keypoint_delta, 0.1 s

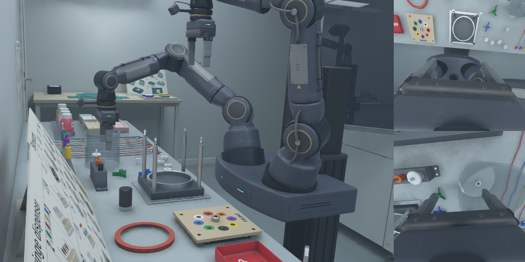R -313 329 1370, 0 100 0, -39 0 92, 110. L 6 22 1188, 0 100 0, -38 0 93, 110. Base. Camera 432, 1 19 98, 100 -5 0

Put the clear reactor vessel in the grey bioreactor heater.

R499500500486499536517500463 L500500500500500500500500500
